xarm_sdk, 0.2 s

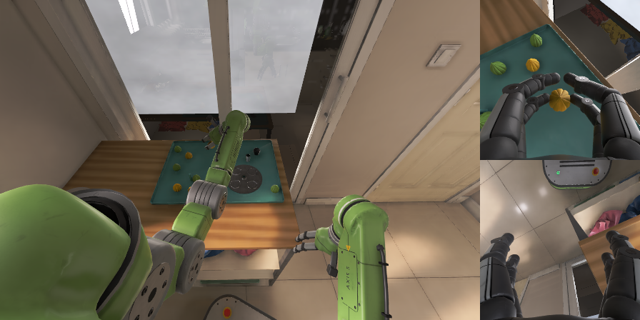R 369 -120 60, 0 0 -100, 0 100 0, 126, tips 18 -74 147, 18 74 147, -18 74 147, -18 -74 147. L 648 453 108, 14 69 -71, 98 -18 1, 4, tips 18 12 143, 18 -8 142, -18 -22 146, -18 23 146. Base. Head 25 46. Camera 106 35 664, 63 29 -72, 42 -91 0
right.set_servo_cartesian([369.4, -120.0, 59.8, 180.0, -0.1, 180.0])
right.set_gripper_position(850)
right.move_thumb(18.4, -73.8, 146.7)
right.move_index(18.4, 73.7, 146.7)
right.move_middle(-18.4, 73.7, 146.7)
right.move_ring(-18.4, -73.6, 146.7)
left.set_servo_cartesian([647.5, 453.1, 108.0, 179.0, -44.9, 80.1])
left.set_gripper_position(26)
left.move_thumb(18.4, 12.1, 142.9)
left.move_index(18.4, -7.7, 141.8)
left.move_middle(-18.4, -22.2, 146.0)
left.move_ring(-18.4, 22.7, 146.1)
base.move(0.0, 0.0, 0.0)
head.move(25.0, 45.8)

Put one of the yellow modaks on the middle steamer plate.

right.set_servo_cartesian([369.3, -120.2, 60.0, 180.0, -0.1, 180.0])
left.set_servo_cartesian([599.6, 482.4, 111.1, 180.1, -45.0, 87.8])
left.set_gripper_position(25)
left.move_thumb(18.4, 11.7, 142.9)
left.move_index(18.4, -6.8, 141.4)
left.move_middle(-18.4, -6.4, 141.1)
left.move_ring(-18.4, 6.5, 141.2)
base.move(0.0, 0.1, 0.0)
head.move(24.9, 45.8)
